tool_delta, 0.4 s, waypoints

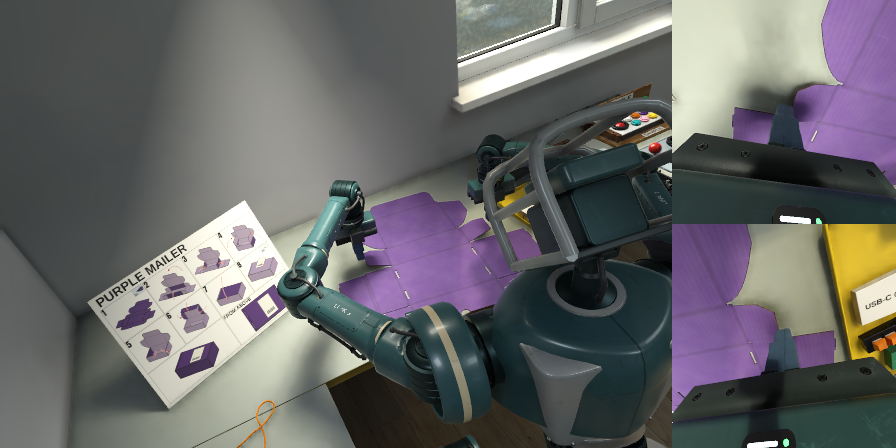R 267 844 1011, 0 100 0, 97 0 24, 0. L -99 845 931, 1 100 1, 97 -2 24, 0. Base. Camera 1698, -12 61 78, 98 19 0

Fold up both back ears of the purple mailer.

R500498519500500500501 L500504519500500500501 B500500500
